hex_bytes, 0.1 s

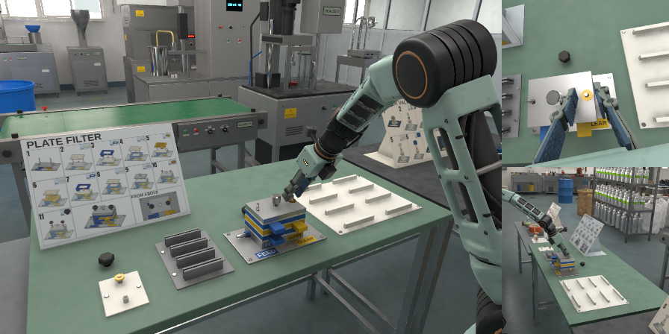R 133 449 895, -31 85 43, 81 0 59, 33. Base. Camera 577, 1 39 92, 100 -2 0

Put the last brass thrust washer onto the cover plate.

80272077480E7FD7E4C2E800800800
